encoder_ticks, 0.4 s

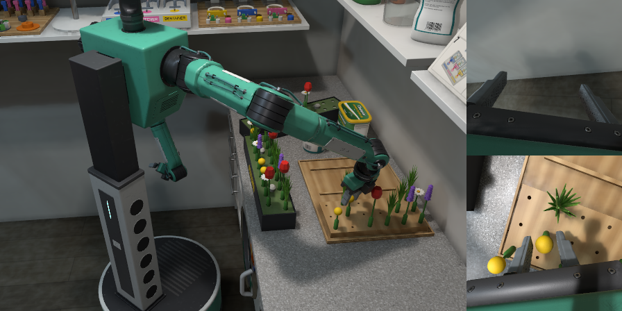R joints 69 113 -104 83 120 -65 -115, 204 -776 1011, 6 25 -97, 96 -30 -1, 36. L joints 33 4 -137 46 -140 90 -50, 330 286 587, 24 86 -44, 59 -49 -64, 110. Torso joints 798. Base. Camera -894 -1175 1939, 65 52 -56, 62 -79 -2
2833,3332,867,2987,3410,1311,734,36,2428,2090,491,2570,451,3069,1476,110,798,0,0,2048

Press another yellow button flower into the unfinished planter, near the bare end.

2831,3334,873,2987,3409,1305,735,0,2428,2090,491,2570,451,3069,1476,110,798,0,0,2048
